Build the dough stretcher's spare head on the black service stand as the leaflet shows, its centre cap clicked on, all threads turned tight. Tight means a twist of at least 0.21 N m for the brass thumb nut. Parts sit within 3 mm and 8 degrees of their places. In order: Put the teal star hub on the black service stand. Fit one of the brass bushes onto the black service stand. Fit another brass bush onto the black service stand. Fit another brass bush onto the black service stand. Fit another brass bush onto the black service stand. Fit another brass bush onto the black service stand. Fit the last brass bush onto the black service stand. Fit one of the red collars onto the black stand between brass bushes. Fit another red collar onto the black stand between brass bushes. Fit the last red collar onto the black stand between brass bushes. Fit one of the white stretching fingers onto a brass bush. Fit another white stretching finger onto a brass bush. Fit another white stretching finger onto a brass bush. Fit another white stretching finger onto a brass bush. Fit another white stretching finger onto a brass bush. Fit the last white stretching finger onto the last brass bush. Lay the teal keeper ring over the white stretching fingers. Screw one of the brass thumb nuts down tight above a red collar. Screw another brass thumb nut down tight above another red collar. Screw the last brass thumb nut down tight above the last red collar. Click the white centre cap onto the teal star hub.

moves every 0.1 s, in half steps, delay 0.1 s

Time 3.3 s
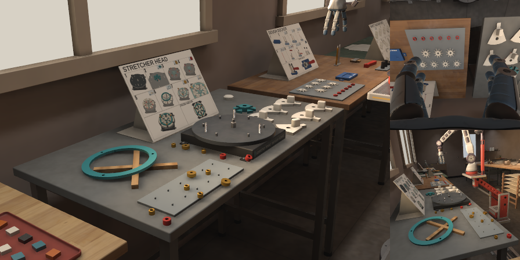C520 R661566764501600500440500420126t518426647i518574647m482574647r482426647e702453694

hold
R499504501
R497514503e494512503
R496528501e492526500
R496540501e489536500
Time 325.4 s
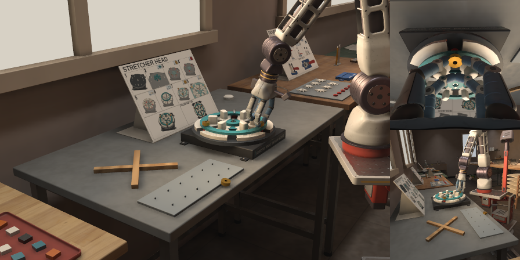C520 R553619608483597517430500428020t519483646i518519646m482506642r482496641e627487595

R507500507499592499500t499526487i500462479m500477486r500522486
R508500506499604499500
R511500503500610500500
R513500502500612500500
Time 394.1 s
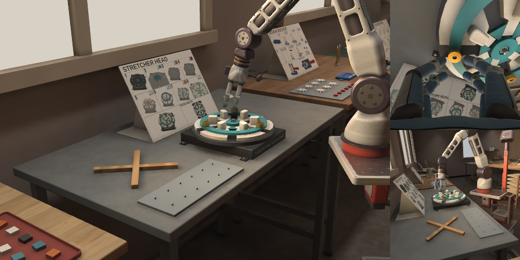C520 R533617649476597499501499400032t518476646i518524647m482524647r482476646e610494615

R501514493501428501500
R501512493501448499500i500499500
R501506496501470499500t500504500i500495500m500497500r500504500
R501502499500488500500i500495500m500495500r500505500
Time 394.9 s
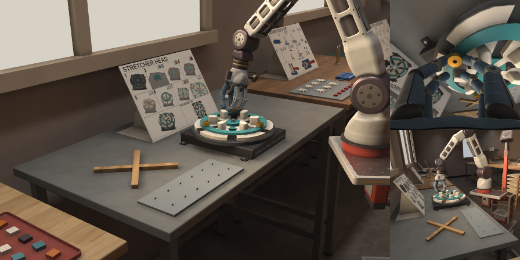C520 R533620647479597488549500413025t518480647i518521647m482518646r482482646e607495618

Rt500524489i500465482m500470484r500529484
Rm500477488r500522488
R499500501500514500500t500524488i500463480m500480489r500520489
R499500504500534500500t500525488
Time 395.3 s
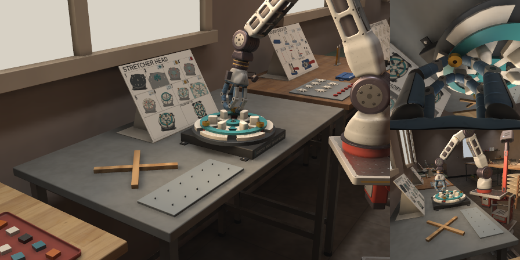C520 R533620647479597488548500412021t518482646i518519646m482505641r482495641e607495618

R500498506500554500500r500520488
R499500507500570500500m500480488
R500500508500580500500
R501498507499580499500
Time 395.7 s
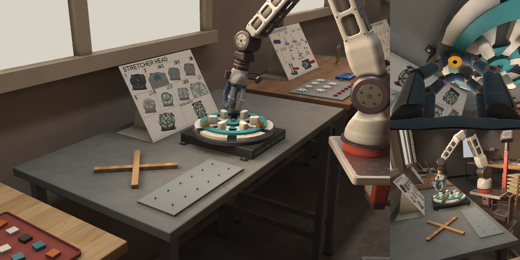C520 R533620648476597499505500400021t518482646i518519646m482505641r482495641e609494615

R501500507499576499500
R501500507500574500500
R504500507500576500500
R506500506500578500500
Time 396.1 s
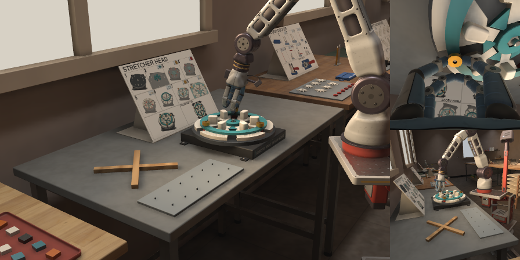C520 R533620651479597512450500413021t518482646i518519646m482505641r482495641e608494613

R506500506499578499500
R506500503497582500500
R508500503500586500500
R510500502500592500500
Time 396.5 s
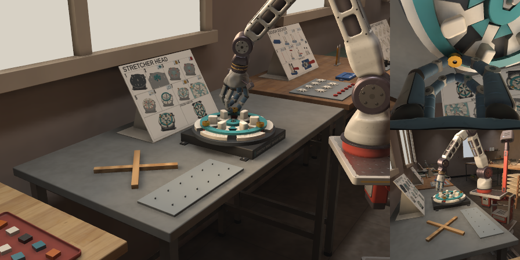C520 R535620652490597521410500457021t518482646i518518646m482505641r482495641e605495612

R510500499499604499500
R510500499499612499500
R510500496499616499500
R509500492499616501500
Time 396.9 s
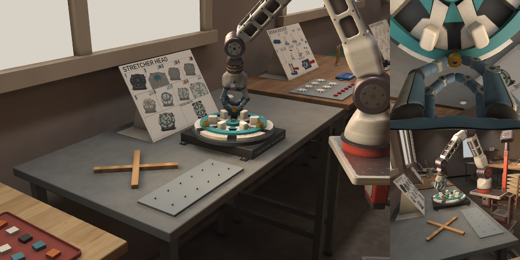C520 R538620653508597523406500534021t518482646i518518646m482505641r482495641e599498613

R507500490499616501500
R504500490497616500500
R502500487499616499500
R499500487499616499500
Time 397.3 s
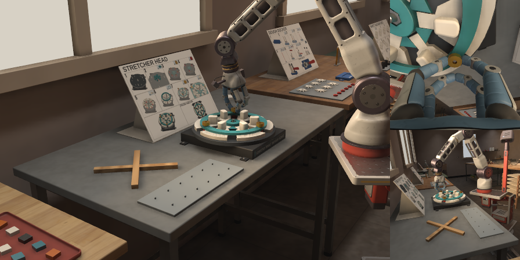C520 R540621650523597508465500594021t518482646i518518646m482505641r482495641e595501617

R496500487497618500500
R494500489499618501500t501523489i499467483m500483490r500517490
R492500489499616501500t501520491i499470486m500486493r500514493
R492500491499606501500t501518492i499473487m500489494r500512494
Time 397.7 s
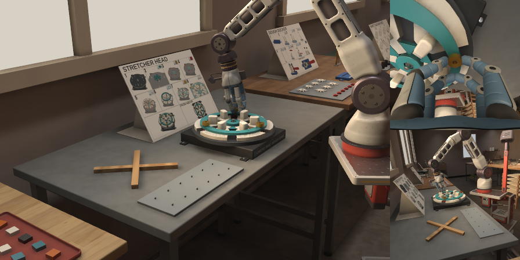C520 R540621647521597488550499587021t518482646i518519646m482505641r482495641e595502621

R492500494497578500500t501517493i499474489m500490495r500510495
R493500499497546500500t500516494i499475490m500491496r500509496
R494500500499520501500i499476490
Rt500515494i499476490m500492496r500508496
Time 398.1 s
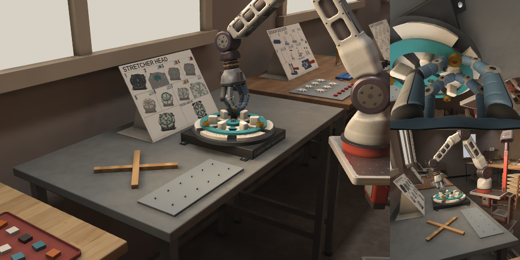C520 R539621645513597479585500552022t518482646i518519646m482506641r482494642e597501622

Ri499477491m500493497r500507497
R499500501t501514494i499478491m500494497r500506497
R500500500500500500500i499479491
Ri499479491
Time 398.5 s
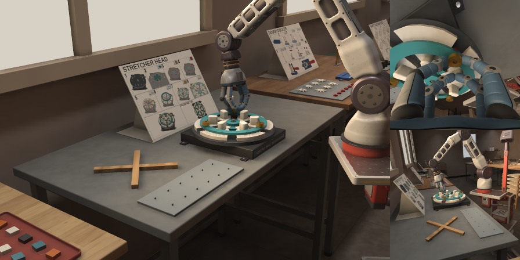C520 R539621645513597479586500552022t518481646i518519646m482506642r482494642e597501622

Ri499479491
hold
R500500500
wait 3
Rt500512495i500482493m500495497r500505497
Rt500505498i500492498m500499499r500501499
Rt500499500i500500501m500501500r500499500
Ri500501500m500502500r500498500
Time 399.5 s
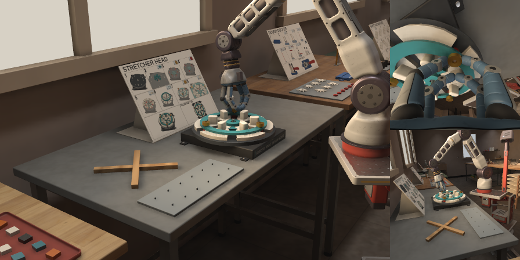C520 R539620645513597479586500552024t519480646i518520647m482507642r482493642e597501622

hold
Rt500499500i500500499m500501500r500499500
Rt500498500i500502500m500502501r500498501
Rt500496500i500504500m500504501r500496501
Rt500497500m500503501r500497501
Rt500499500i500501500m500508502r500492502
Rm500510503r500490503
